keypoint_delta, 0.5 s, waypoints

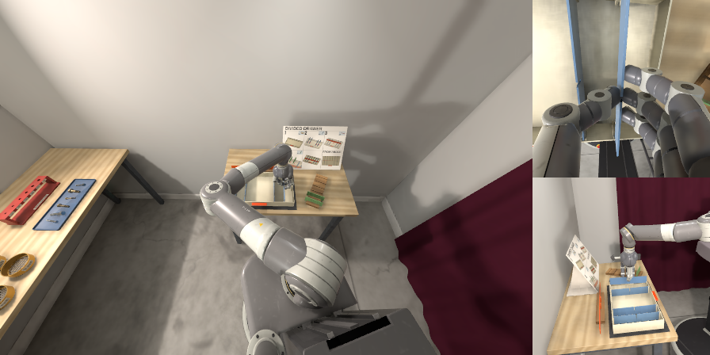R 110 889 641, 13 99 4, 99 -13 -1, 0, tips 0 -12 175, 30 9 177, 0 9 178, -30 9 177. Base. Camera 978, 0 79 61, 100 0 0

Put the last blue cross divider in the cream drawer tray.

R501510508498500488498501488t500518491i500490496m500490495r500491496 B500500500
